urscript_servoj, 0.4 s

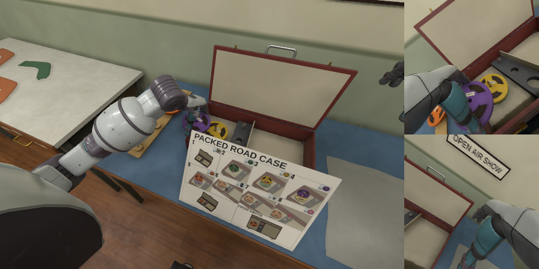R joints 80 55 -32 124 60 -103 47, 637 -274 415, 0 0 -100, 100 0 0, 119, tips 21 -14 152, 30 130 154, 6 130 155. L joints 37 44 -19 128 33 -86 32, 608 241 133, 1 0 -100, -99 12 -1, 119, tips 21 14 152, 30 -129 154, 5 -127 154. Torso joints 494. Base. Head 23 52. Camera 176 30 653, 57 24 -79, 40 -92 0
servoj([1.4035, 0.9609, -0.5615, 2.1708, 1.0500, -1.8051, 0.8245]) # right
rq_move(0) # right
set_thumb([0.021, -0.014, 0.152]) # right
set_index([0.030, 0.130, 0.154]) # right
set_middle([0.006, 0.130, 0.155]) # right
servoj([0.6475, 0.7642, -0.3386, 2.2358, 0.5683, -1.5039, 0.5616]) # left
rq_move(0) # left
set_thumb([0.021, 0.014, 0.152]) # left
set_index([0.030, -0.129, 0.154]) # left
set_middle([0.005, -0.127, 0.154]) # left
set_torso([0.494])
set_base([0.000, 0.000, 0.0000])
set_head([0.4061, 0.9059])

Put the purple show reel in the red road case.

servoj([1.4028, 0.9614, -0.5597, 2.1735, 1.0514, -1.8045, 0.8269]) # right
servoj([0.7840, 0.6273, -0.4757, 2.1191, 0.5104, -1.5048, 0.5110]) # left
rq_move(26) # left
set_thumb([0.022, -0.027, 0.157]) # left
set_index([0.029, -0.102, 0.159]) # left
set_middle([0.006, -0.111, 0.154]) # left
set_base([0.000, 0.000, 0.0001])
